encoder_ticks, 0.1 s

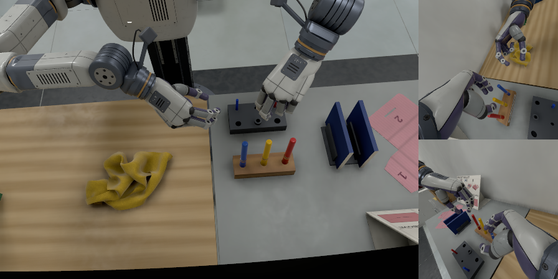R joints 97 23 -81 103 -98 42 -97, 485 159 225, -30 70 -64, 92 40 0, 33, tips 15 23 124, 24 71 125, 7 71 125, -10 40 66, -22 39 59. L joints -16 125 26 100 143 -54 -27, 508 295 249, 0 -5 -100, -71 70 -4, 28, tips 15 -25 124, 24 -68 126, 6 -68 125, -10 -40 66, -22 -39 59. Torso joints 620. Base. Camera 901 167 868, -46 -1 -89, 5 100 -4
3151,2306,1124,3224,935,2531,939,33,15,23,124,24,71,125,7,71,125,-10,40,66,-22,39,59,1865,3471,2341,3187,3670,1428,1740,28,15,-25,124,24,-68,126,6,-68,125,-10,-40,66,-22,-39,59,620,0,0,2048

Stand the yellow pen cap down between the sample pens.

3152,2305,1124,3223,935,2531,939,33,15,23,124,24,70,125,7,71,125,-10,40,66,-21,39,59,1881,3469,2341,3189,3672,1412,1748,28,15,-25,124,24,-69,126,6,-68,125,-10,-40,66,-21,-39,58,620,0,0,2048
